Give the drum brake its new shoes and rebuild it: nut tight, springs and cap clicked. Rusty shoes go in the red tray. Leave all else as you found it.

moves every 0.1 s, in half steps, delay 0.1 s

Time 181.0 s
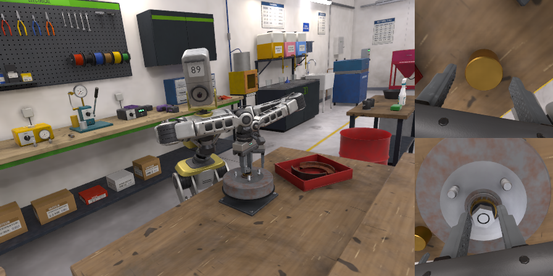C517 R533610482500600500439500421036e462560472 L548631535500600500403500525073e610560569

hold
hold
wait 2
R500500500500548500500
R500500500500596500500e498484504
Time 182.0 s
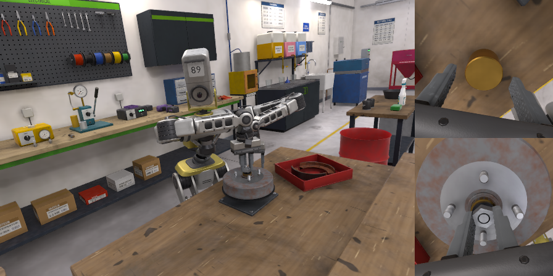C517 R533610482500600500400500497025e462556473 L548631535500600500403500525073e610560569

R500500500500616500500
R500500500500616500500
R500500500500614500500e500478508
R500500500500614500500
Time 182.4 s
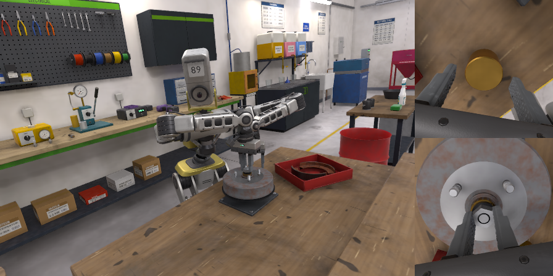C517 R533610482500600500433500575025e462552474 L548631535500600500403500525073e610560569

R500500500500616500500
R500502500500616500500
R500502500500614500500e502476512
R500502500500614500500
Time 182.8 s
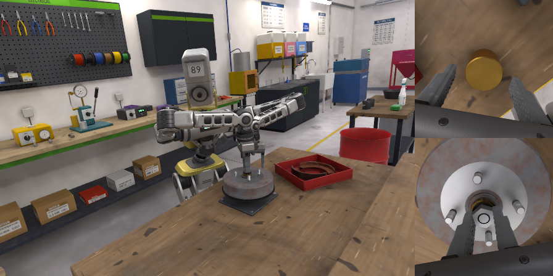C517 R533610482500600500514500599025e462547476 L548631535500600500403500525073e610560569

R500502500500616500500
R500502500500616500500
R500502500500614500500
R500502500500614500500e503470518
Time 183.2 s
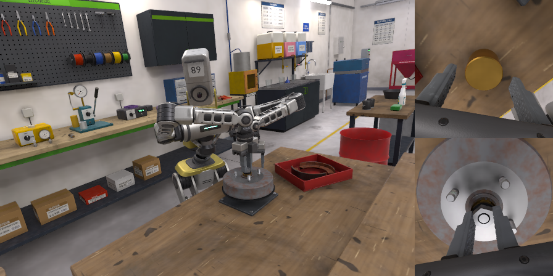C517 R533610482500600500585500553025e462543479 L548631535500600500403500525073e610560569

R500502500500616500500
R498502500500616500500
R498502500500614500500
R498502500500614500500
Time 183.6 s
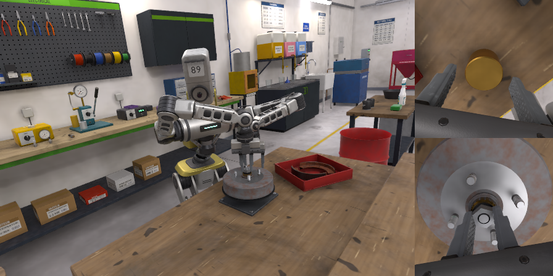C517 R533610482500600501595500469025e464536483 L548631535500600500403500525073e610560569

R498502500500616500500
R498502500500608502500
R498502500500568502500
R498502500500526500511
